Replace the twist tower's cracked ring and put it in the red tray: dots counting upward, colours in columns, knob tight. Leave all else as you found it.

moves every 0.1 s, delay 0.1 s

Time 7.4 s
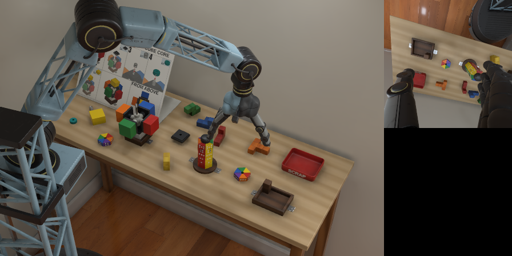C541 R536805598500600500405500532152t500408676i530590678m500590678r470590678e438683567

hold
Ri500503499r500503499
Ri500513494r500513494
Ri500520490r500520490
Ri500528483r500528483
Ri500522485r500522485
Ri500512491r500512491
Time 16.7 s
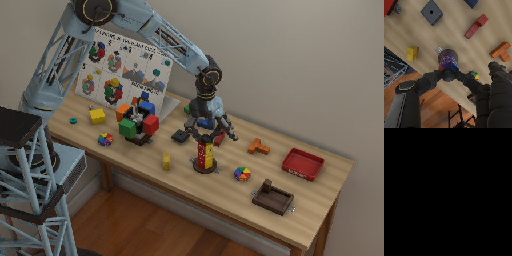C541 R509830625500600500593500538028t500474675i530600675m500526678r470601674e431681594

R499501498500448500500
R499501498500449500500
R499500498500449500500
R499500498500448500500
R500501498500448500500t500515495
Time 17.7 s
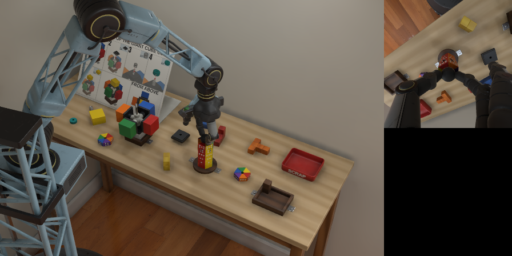C541 R509830625500600500441500581028t500474675i530600675m500526678r470601674e438683576

R500501499500449500500
R500501499500448500500
R500501499500448500500e511508477
R500501499500449500500
R500501499500450500500t500514495m500474490
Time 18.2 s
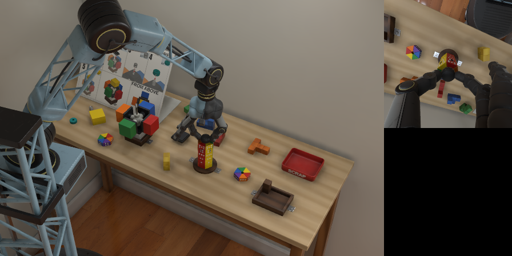C541 R510830625501600500400500504028t500474675i530600675m500525678r470601674e443686566

R500501500500458500500e512512476
R500501499500470501500
R500501499500484501500
hold
R499501499500499500500
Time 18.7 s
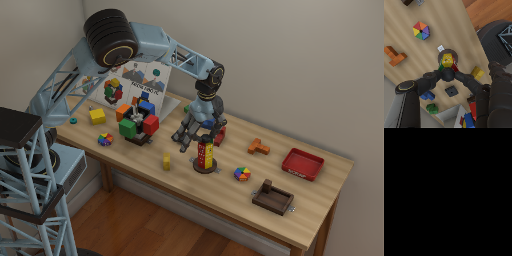C541 R510830625500600500409500459028t500473675i530600675m500525678r470601674e446689559

hold
hold
Rt500508498m500486496r500504498
Rt500501500m500499500r500501500
R500500500t500499500m500501500
hold
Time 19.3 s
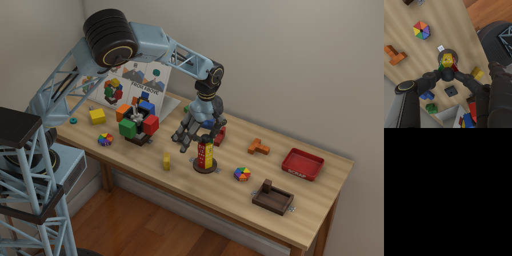C541 R510829625500600500409500459030t500472675i530600675m500526678r470603674e446689559

Rm500501500
R500501500500502500500t500499500
R500501500500509500500t500495500i500505497m500505500r500506497
R500500501500519500500t500493500i500514491m500507500r500509495
R500500501500534500500t500493501i500519487m500505500r500513491
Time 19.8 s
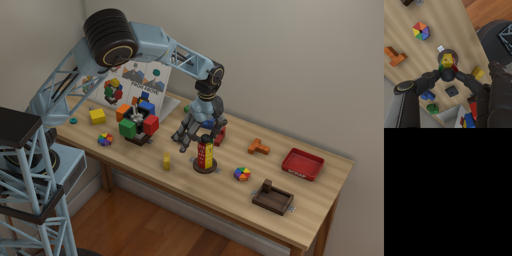C541 R510830625500600500406500466037t500469675i530602673m500529678r470603674e445689560

R500499500500545500500t500497501r500516488
R499499499499551500500i500512491r500510492
R499499500500551500500t500501500i500507494r500509493
R499500500500551500500i500505496
R500500499500552500500r500505496
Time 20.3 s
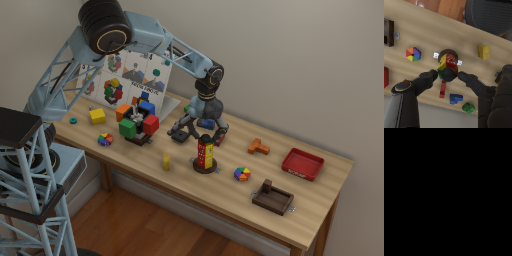C541 R510830625500600500410500544045t500465676i530622659m500533678r470615666e440684571

R500500500500552500500i500504497r500505496e493496517
R499499500500551500500i500502498r500505496
R499500499500551501500r500505496
R499500500500551501500r500505495
R499500501500552500500r500505496
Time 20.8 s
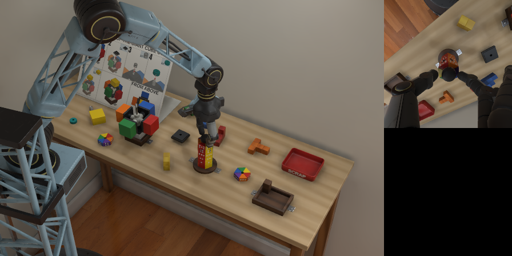C541 R509830624500600500470500595044t500465676i530625657m500533678r470620661e437682578

R499500501499552500500
R499499501500551500500
R500500501500551500500r500504496
R500500500500551500500
R499500500500551500500
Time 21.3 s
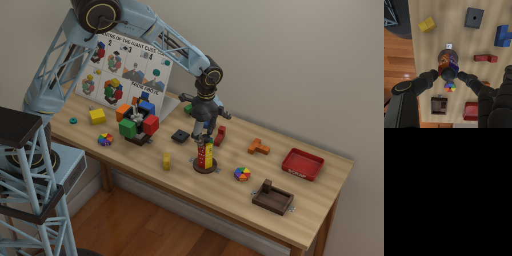C541 R509830625500600500556500583044t500465676i530625657m500533678r470622659e433681587

R500500501500551500500r500504496e495499514
R500499500500552500500
R500499501500552501500
R500500501500551500500
R500500501500551500500
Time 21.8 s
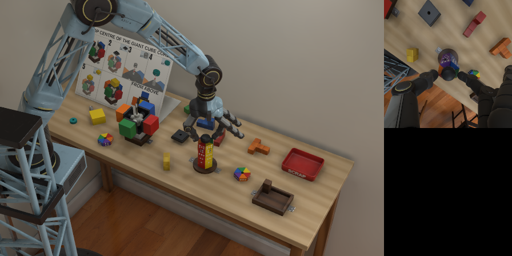C541 R509830625500600500600500497044t500465676i530625657m500533678r470622660e430681597

R500500500500551500500
R500500500500551500500
R500500500500551500500
R500500501500552500500e496502515
R501500500500552501500
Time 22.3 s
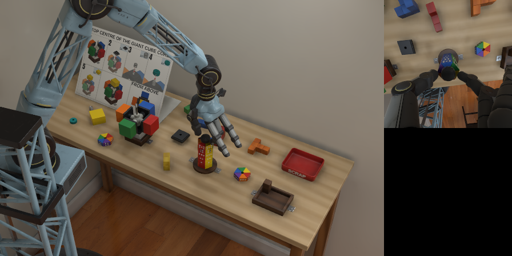C541 R509830625500600501560500420044t500465676i530625657m500533678r470622660e427681605

R501500500500551501500
R501500500499551500500
R500500500499551500500
R500500499500551500500
R500500499500551500500
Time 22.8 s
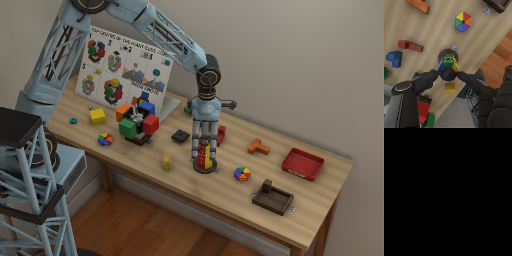C541 R510830625500600500483500401044t500465676i530625657m500533678r470622660e425683613

R500500499500551500500
R500500500499551500500e494506519
R501500499500552500500
R500500499500546500500
R500500500500535500500
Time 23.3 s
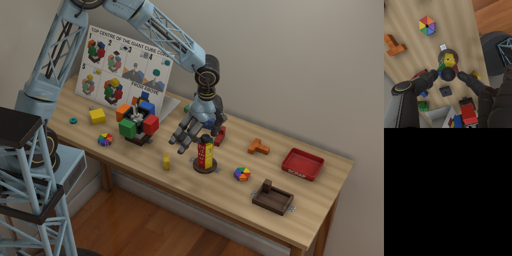C541 R510830624500600500408501460044t500465676i530625657m500533678r470622660e421686624

R500500500500521500500e496506516
R500500500500509500500
hold
R500500500
hold
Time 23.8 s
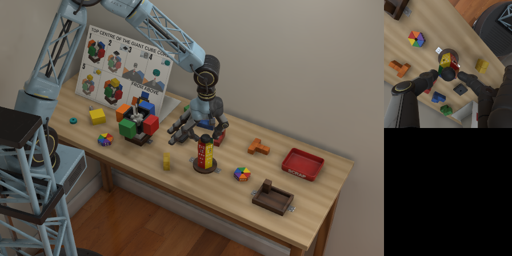C541 R510830625500600500401500485044t500465676i530625657m500533678r470622660e420687628

Rt500502500m500498500r500503497
Rt500505500m500495500
R500501500t500505500e499503507
Rt500505500m500495500
Rt500505500m500495500
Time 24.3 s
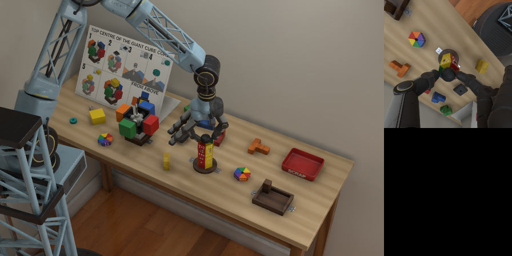C541 R510830625500600500401500485036t500470676i530625657m500529678r470621660e420688630

Rt500505500m500501500
R500500499500499500500t500502499i500499500m500496498r500503497
R500500500500491500500t500508497i500495504m500484495r500501499e500501502
R500499500500481500500t500515494i500493506m500474490r500497502
R500499500500467500500t500510496i500492506m500482494r500493505
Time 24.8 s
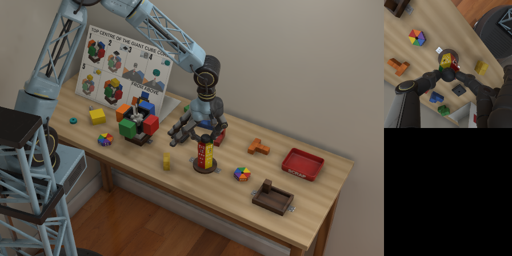C541 R510830625500600500404500473030t500473675i530621660m500526677r470618663e420688630

R500499500500456500500t500512496i500492506m500480493r500493505
R500499501500449500500t500514496i500492506m500477492r500496503
R500499501500448500500t500516494i500492505m500473490
R499499501500448500500t500519493i500492505m500470488r500501499
R499499501500449500500i500492505m500471488
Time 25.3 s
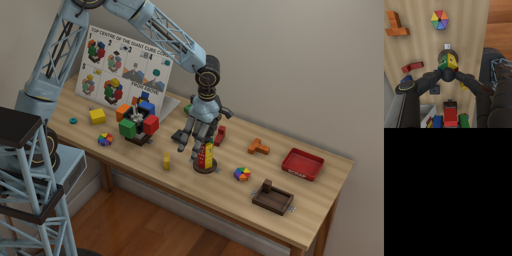C541 R510830625500600500456500410029t500473675i530608669m500526677r470607671e423685620

R499499501500449500500t500518493i500492505
R499499500500448500500i500492504m500472489r500503498
R498499500500448500500t500517494i500492504
R498499500501449500500
R498499500501449500500
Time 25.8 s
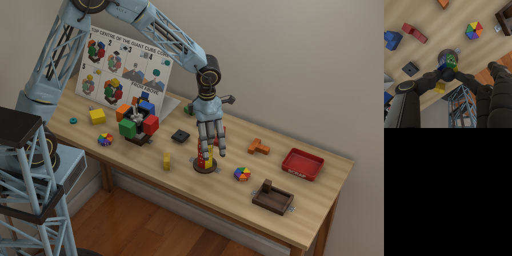C541 R510830625500600500543500410029t500473675i530597675m500526677r470605672e426682611

R498499499500448500500e506496478
R498499499500448500500
R498499499500449500500
R498499499500449500500
R498499498500448500500
